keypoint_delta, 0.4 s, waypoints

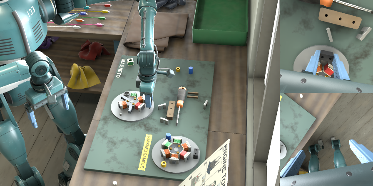R -342 1044 1070, 0 100 0, -76 0 -65, 110. L -25 1248 1334, 1 100 0, -18 0 -98, 31. Base. Camera 1301, -3 67 74, 100 5 0

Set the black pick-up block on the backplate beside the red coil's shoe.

L500509499506500532494500470 B500500500
